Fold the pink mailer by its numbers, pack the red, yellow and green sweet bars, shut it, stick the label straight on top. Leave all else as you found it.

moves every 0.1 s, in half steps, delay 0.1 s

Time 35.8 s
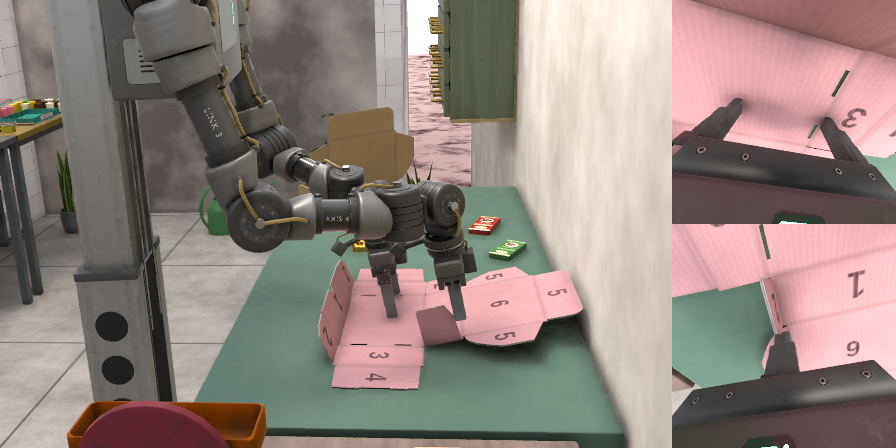C518 R548652577520598502509496599000e465595554 L522666625517598498511500599110e459596680

R458488504497500490500
R456492504499500488500
R454498505499500488500
R454502505499500488500
R456508506499500490500e472494428
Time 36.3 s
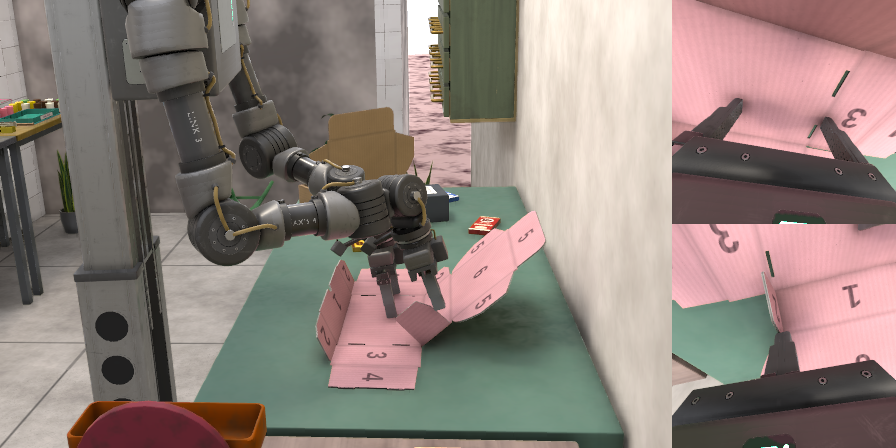C518 R539647578533595500509496599000e453598545 L522666625517598498512500599110e459596680

R456512506499500490500
R462516504498500492500
R468520504498498492500
R474522503500498494500
R480526501500500496500
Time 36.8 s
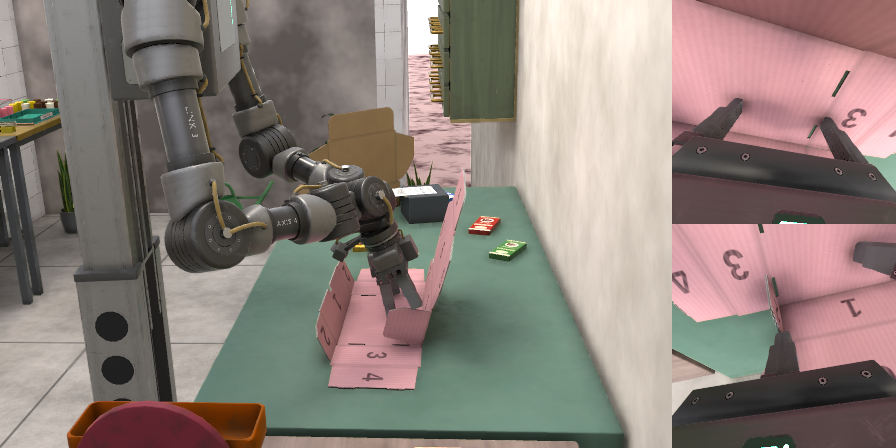C518 R529647579543590499509497600000e450594527 L522666625518598498512500599110e459596680

R488528499
R498530496
R504528496
hold
hold
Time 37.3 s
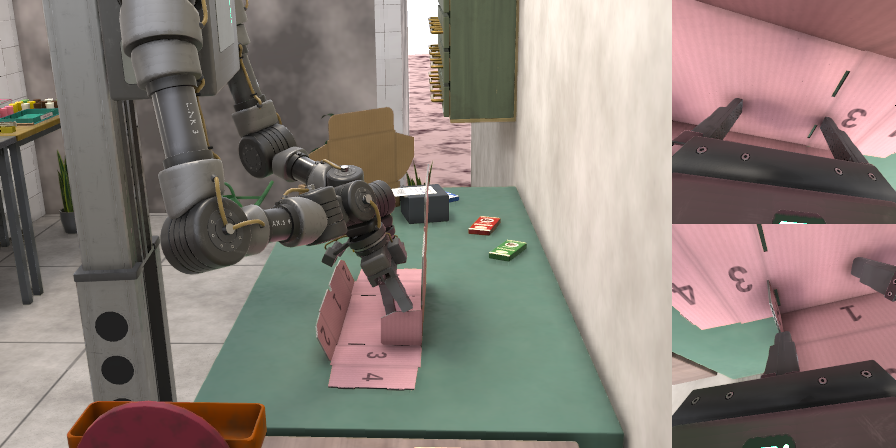C518 R526648579544590499509496600000e451592522 L522666625518598498512500599110e460596680

hold
R510524495 L500512506500498502464
R508524494 L500492506
R506524494 L499468512502510500500
R504522496498500500500 L503446516504526496500
L501450524508546492500
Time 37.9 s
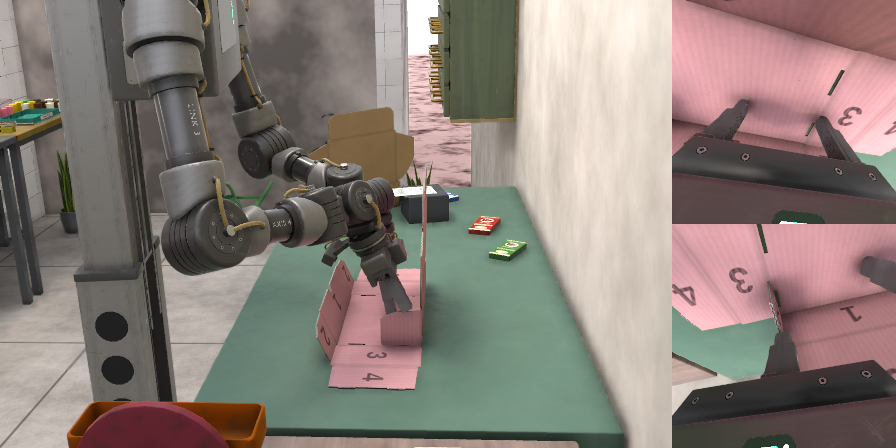C518 R526648579544590500509496600000e451592522 L522663626518598498514500599089e458597681

L500462528511558489500
L500470532511566487500
L500472534511568487500
L500474534511568487500
L500474532511568487500
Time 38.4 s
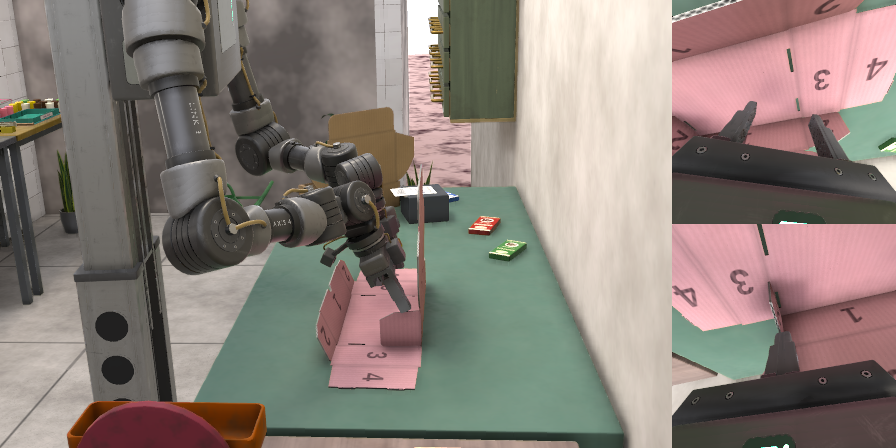C518 R525649579544590499509497600000e451592521 L521652633527596495558488581074e456597693

L502476532511568487500e496496542
L508478535513568487500e504492544
L520490539515566485500e527482560
L534504540517564483500
L550520541519562483500
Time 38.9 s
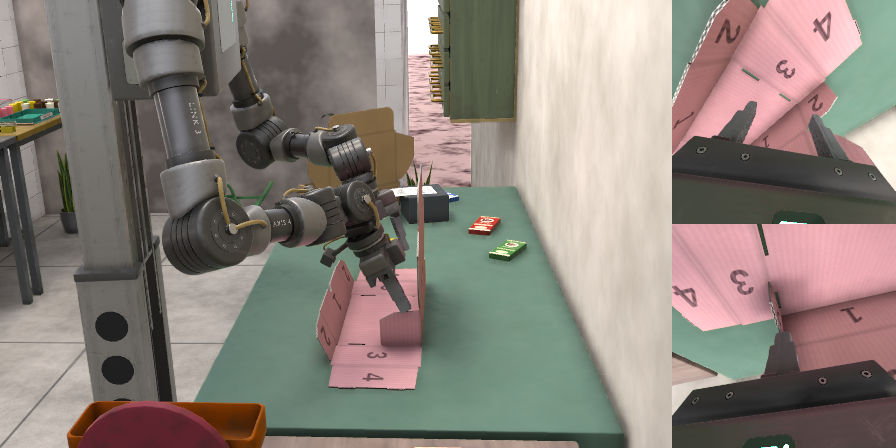C518 R525649579544590499509497600000e451592521 L522646642534593487590472533074e456595705

L558532541519558481500
L554542529515542485500
R508520494 L541548516509526490500
L514546503
L488538501500504500500
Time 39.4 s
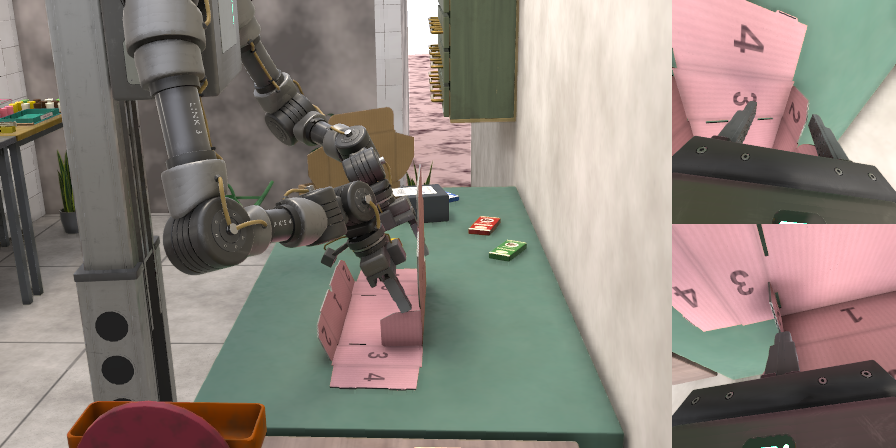C518 R525649579544590499509497600000e451592521 L533654650540590484590458490074e471585720

L454524493498502500500
L435512486496502502500
L428508466496502502500
L441504447496502502500
L464502426496502502500
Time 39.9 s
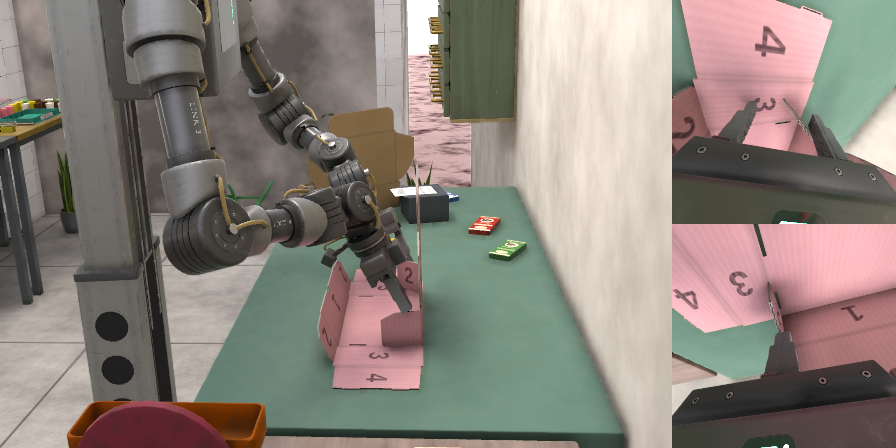C518 R526649579544590499509497600000e452592521 L522659648540590481590457488074e466586722

R504520496 L487502419496502502500
L510500420
L530500432496502502500
L537500448
L536502468
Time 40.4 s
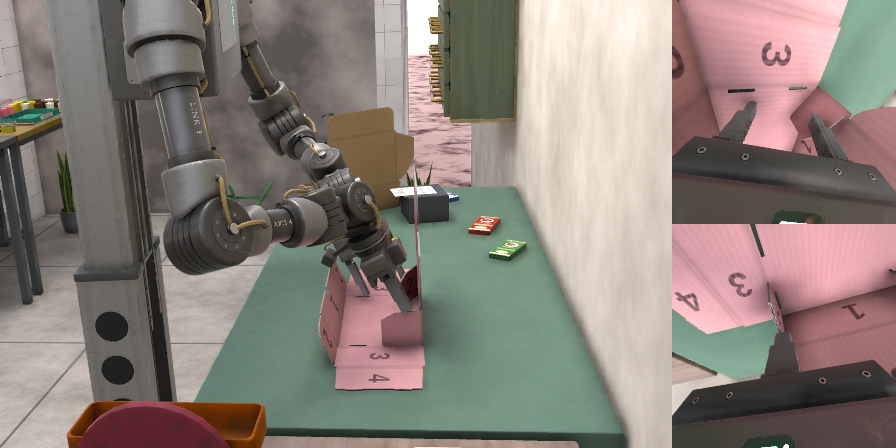C518 R526649579544590499509497600000e452592521 L520659630539589478590458489074e467590710

L527502483
L521502491
hold
hold
L504502498
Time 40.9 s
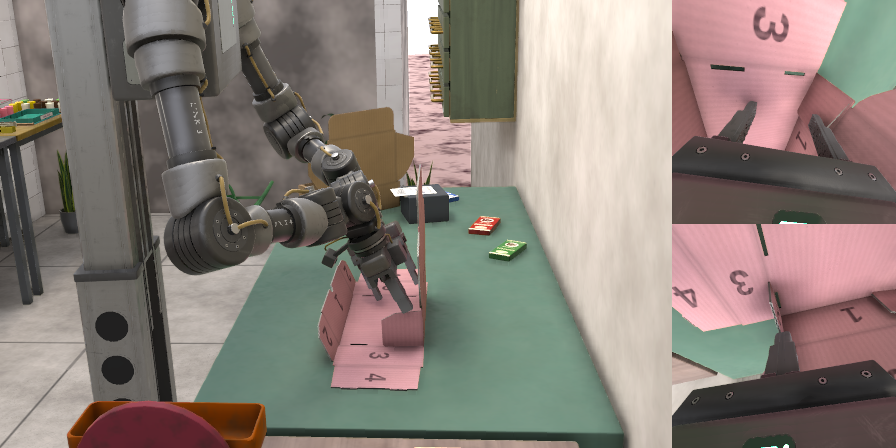C518 R526649579545589499509497600000e452592520 L525659626539589477590458489074e470590705

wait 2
R500522498 L492496508
L477488519
L460468534498502498500
L450446543494504498500
L451424547488506495500
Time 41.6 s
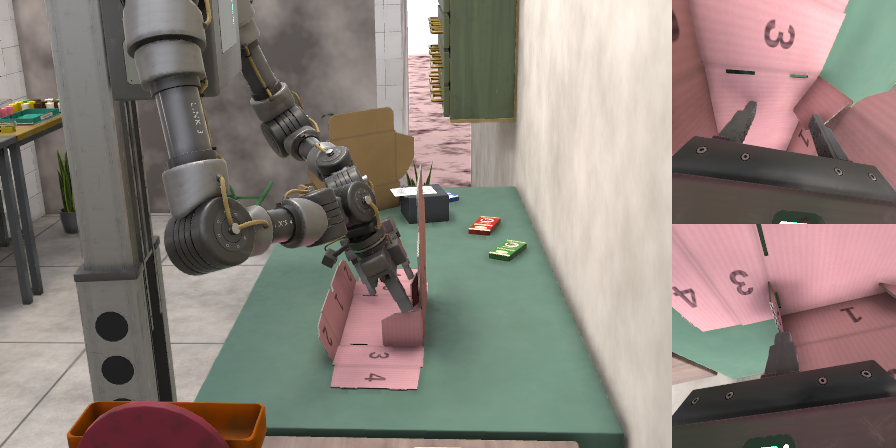C518 R526649579545589499509496600000e452592520 L521656629539589477590457488074e468590710

L459418548486504493500
L461444552496500492500
L455478558507496490500
L453502559513494491500
L455514560515492491500
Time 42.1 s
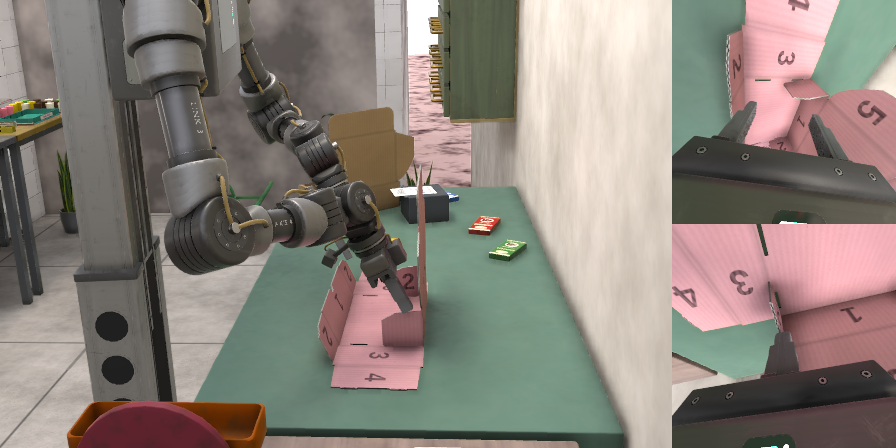C518 R526649579545589499509497600000e452592520 L509641642544585472587451489074e458585729

L461522558515490491500e478502507
L477532545514490493500e471514488
L509548521
L540548500
L563524489502498500500
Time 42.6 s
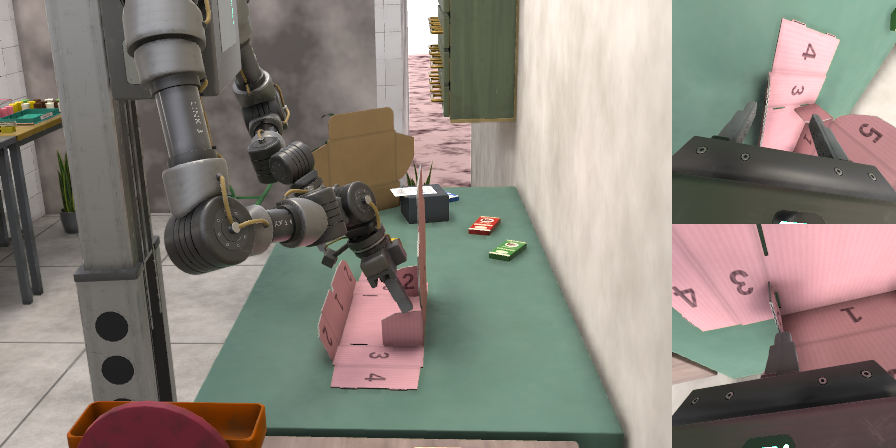C518 R526649579545589499509497600000e452591520 L501647653551585484584447489074e453585732

L567496478502498502500
L564480460504498506500
L551482441505498512500
L534486426505498518500
R500522498 L508498422505498522500
